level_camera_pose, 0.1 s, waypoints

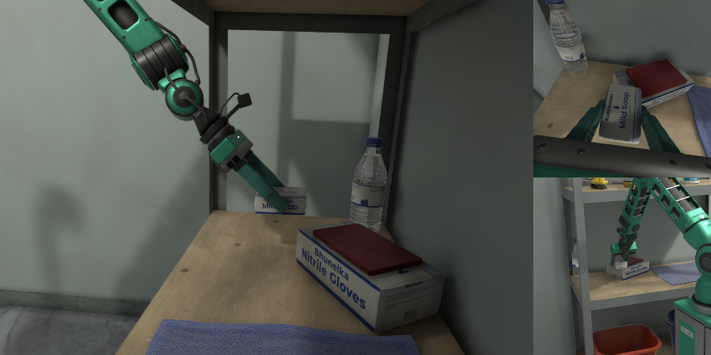R 40 222 689, 72 69 -6, -9 1 -100, 68. Camera 347, 1 25 97, 100 -4 0
R510556422572569494491501400068

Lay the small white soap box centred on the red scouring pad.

R522554413564569467454500411066
